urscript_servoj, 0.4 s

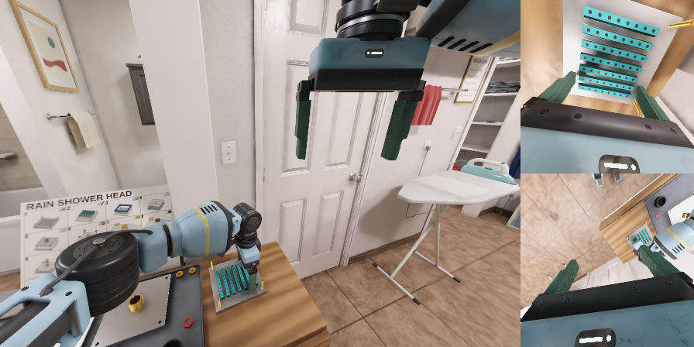R joints 155 21 -87 76 -52 115 -115, 419 -106 487, 0 0 -100, 0 100 0, 110. L joints 106 8 -97 57 89 -82 -16, 601 64 32, 0 3 -100, 91 42 1, 107. Torso joints 450. Base. Camera 181 3 543, 93 3 -36, 3 -100 0
servoj([2.6975, 0.3631, -1.5218, 1.3291, -0.9121, 2.0054, -2.0064]) # right
rq_move(0) # right
servoj([1.8461, 0.1402, -1.6901, 0.9953, 1.5451, -1.4282, -0.2711]) # left
rq_move(7) # left
set_torso([0.450])
set_base([0.000, 0.000, 0.0000])

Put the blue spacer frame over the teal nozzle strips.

servoj([2.6981, 0.3616, -1.5217, 1.3278, -0.9121, 2.0058, -2.0063]) # right
servoj([1.9289, 0.3785, -1.6905, 1.3461, 1.5709, -1.4606, -0.0122]) # left
rq_move(140) # left
